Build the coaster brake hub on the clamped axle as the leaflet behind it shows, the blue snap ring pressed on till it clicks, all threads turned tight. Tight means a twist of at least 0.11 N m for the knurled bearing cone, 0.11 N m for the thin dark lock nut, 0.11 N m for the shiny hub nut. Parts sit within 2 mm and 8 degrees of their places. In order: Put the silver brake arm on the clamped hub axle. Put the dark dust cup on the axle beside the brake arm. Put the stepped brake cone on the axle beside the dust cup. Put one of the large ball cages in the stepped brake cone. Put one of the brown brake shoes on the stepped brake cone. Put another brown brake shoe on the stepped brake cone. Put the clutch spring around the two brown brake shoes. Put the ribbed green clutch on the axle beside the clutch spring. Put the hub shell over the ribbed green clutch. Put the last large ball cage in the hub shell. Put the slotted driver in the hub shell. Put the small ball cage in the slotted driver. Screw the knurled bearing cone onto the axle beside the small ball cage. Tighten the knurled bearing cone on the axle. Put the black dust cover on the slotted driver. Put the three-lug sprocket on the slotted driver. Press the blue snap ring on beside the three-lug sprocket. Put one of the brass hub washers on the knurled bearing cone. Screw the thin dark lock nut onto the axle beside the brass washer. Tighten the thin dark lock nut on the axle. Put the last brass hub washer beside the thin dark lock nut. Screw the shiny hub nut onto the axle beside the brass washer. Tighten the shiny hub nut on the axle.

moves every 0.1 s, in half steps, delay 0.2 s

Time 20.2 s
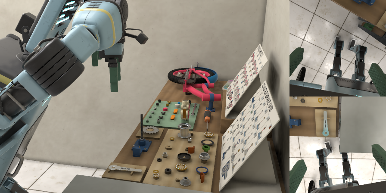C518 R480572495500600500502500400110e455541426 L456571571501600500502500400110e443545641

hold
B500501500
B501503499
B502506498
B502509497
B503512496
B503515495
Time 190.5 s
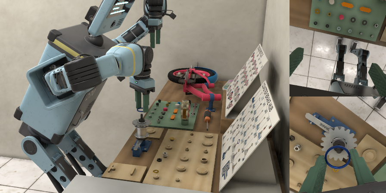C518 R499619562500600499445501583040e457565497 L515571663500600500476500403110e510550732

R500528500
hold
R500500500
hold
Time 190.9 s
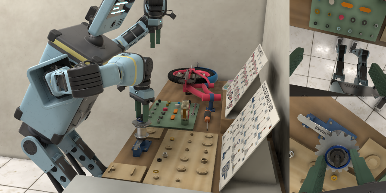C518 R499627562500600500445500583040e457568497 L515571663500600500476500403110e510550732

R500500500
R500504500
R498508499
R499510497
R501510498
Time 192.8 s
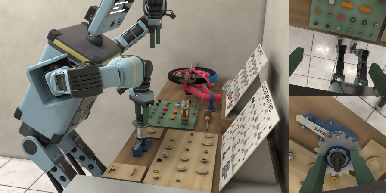C518 R499629562501600500445500583040e457569496 L515571663500600500476500403110e510550732

R498494499
hold
hold
R500500500500500500500
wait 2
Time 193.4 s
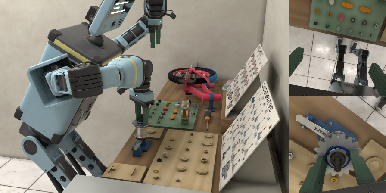C518 R499629562500600500445500583040e457569496 L515571663500600500476500403110e510549732

hold
R498500499500500500511
hold
hold
hold
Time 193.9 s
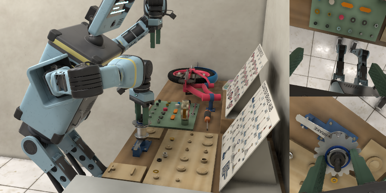C518 R499629562501600500445500583043e457569496 L515571663500600500476500403110e510549732

R500490500
R500466500
R506456502
R519472506499500502497
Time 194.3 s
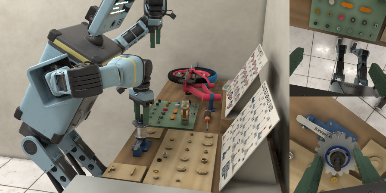C518 R498626562500600500445500583051e457568496 L515571663500600500476500403110e510550732

R537500510
R560528515500500500497
R577546521500500500493e558512535
R587554524
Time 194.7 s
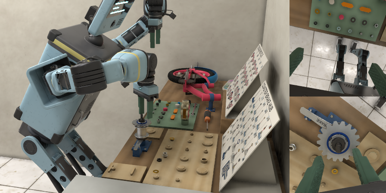C518 R506625564500600500445500583045e463567500 L515571663500600500476500403110e510549732

R589556524501500498495
R583558524
R567558519
R541556511
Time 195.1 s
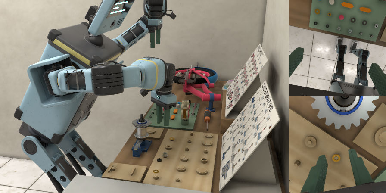C518 R522635568499600500445499583036e473571507 L515571663500600500476500403110e510549732

R518546504
R504524499
R500506500
hold
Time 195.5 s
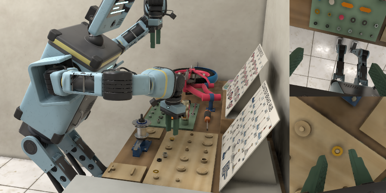C518 R530646571499600500445499583036e480577513 L515571663500600500476500403110e510549732

hold
R501518498500500500493
R501532498e505510504
R500532500
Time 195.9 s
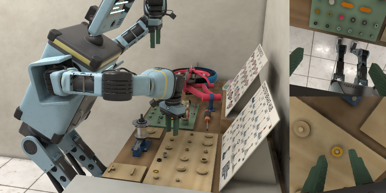C518 R530647570500600500445500583036e480578513 L515571663500600500476500403110e510549732

R502520501
R500510500
R500504500
hold
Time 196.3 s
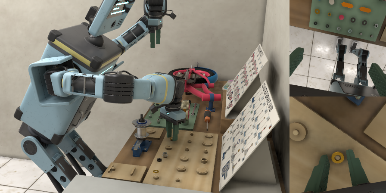C518 R530652570500600500445500583029e481580513 L515571663500600500476500403110e510550732

R500500500500500500470
hold
hold
hold
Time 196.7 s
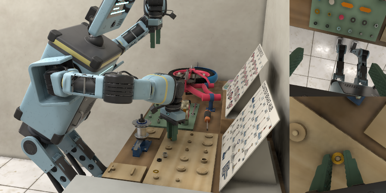C518 R530652570500600500445500583020e481580513 L515571663500600500476500403110e510550732

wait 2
R500476500
R498450499
R485430495
R467428492
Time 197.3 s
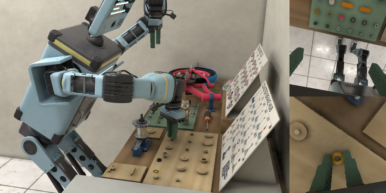C518 R530647570500600500445500583019e480578513 L515571663500600500476500403110e510550732

R445428487
R430432482e449460463
R423432477
R421432479
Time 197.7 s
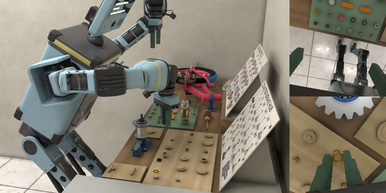C518 R519632567501600500445500583019e472570506 L515571663500600500476500403110e510550732

R423436479
R431442480
R446456485
R465472491
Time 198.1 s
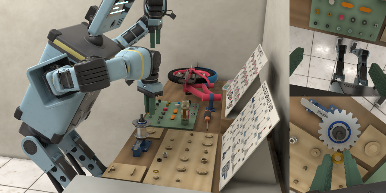C518 R505619563501600500445500583019e462565500 L515571663500600500476500403110e510549732

R484486497
hold
R500500500
hold
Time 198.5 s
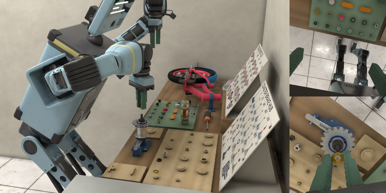C518 R498614562500600500445500583019e456563497 L515571663500600500476500403110e510549732

R500504500
R500520500
R500536500e503510499
R500536500e499508496
R500528500
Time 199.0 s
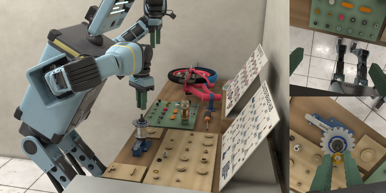C518 R498616562500600500445500583019e456564497 L515571663500600500476500403110e510549732

R498528499
R500530500
R500526500
R500520500
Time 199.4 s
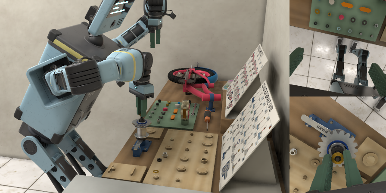C518 R498623562500600500445500583019e456566497 L515571663500600500476500403110e510549732

R500510500
hold
hold
R500500500
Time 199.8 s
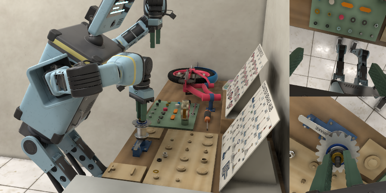C518 R498626562500600500445500583019e457568496 L515571663500600500476500403110e510549732

hold
hold
hold
R500500500500500500511
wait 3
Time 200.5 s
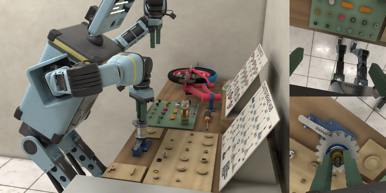C518 R498626562500600500445500583023e457568496 L515571663500600500476500403110e510549732

hold
R500484500
R500464500
R503448497
R504444495
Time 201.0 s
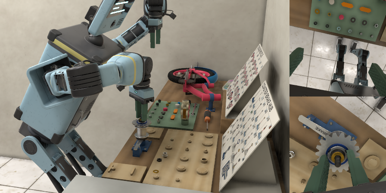C518 R498624562500600500445500583030e456567497 L515571663500600500476500403110e510549732

R507462485500492500500
R513490473500482500500
R520522456500472500500
R527544441500464500500
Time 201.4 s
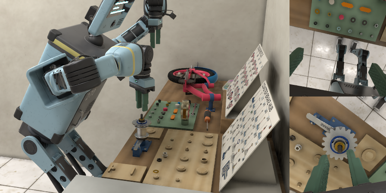C518 R499615560500600500443500582030e455564497 L515571663500600500476500403110e510549732

R532556433500458500500e477534480
R534558427500456500500
R536560427500456500500
R534560427498454499500
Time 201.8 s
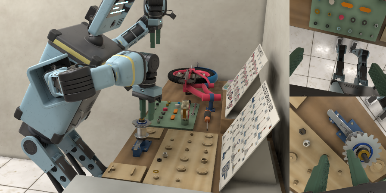C518 R505623549500600500424500565030e451571493 L515571663500600500476500403110e510549732

R532560433499456497500
R527562441501458498500
R519558460500466500500
R510548482498478499500
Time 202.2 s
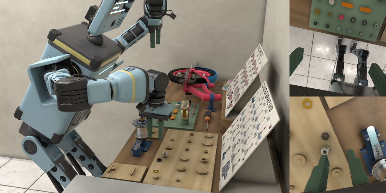C518 R512635533500600500407500537030e448578490 L515571663500600500476500403110e510549732

R503530497498488499500
hold
hold
hold
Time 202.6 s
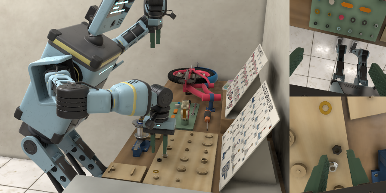C518 R515646528499600500402500520030e448582490 L515571663500600500476500403110e510549732

R503520499501502498495e502502501
R503538499e504508501
R500538500e506512502
R500526500e504510501
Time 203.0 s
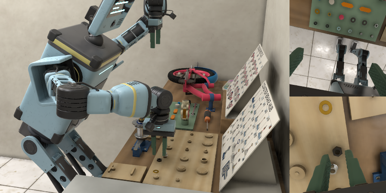C518 R515649528500600500402500520025e448583490 L515571663500600500476500403110e510549732

R500514500e502504501
hold
hold
R500498500500500500474
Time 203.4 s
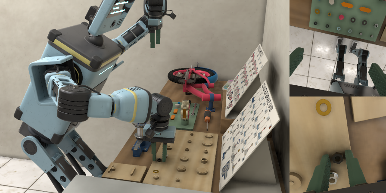C518 R515653528500600500402500520025e449584490 L515571663500600500476500403110e510550732

hold
R500500500
hold
hold
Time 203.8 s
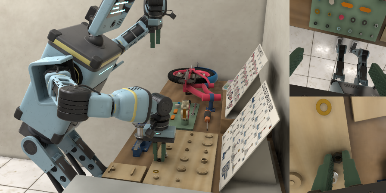C518 R515653528500600500402500520016e449584490 L515571663500600500476500403110e510550732

hold
R500476500
R500450500500498500500
R498438508500488500500
R491442516500476500500
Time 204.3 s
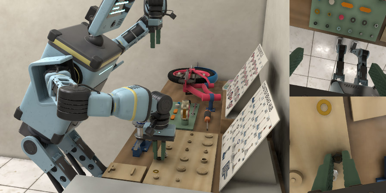C518 R515648528501600500402501520016e448583490 L515571663500600500476500403110e510550732

R488452525500460500500
R486464531500448500500
R484470537499442502500e503480503
R482468536499440502500
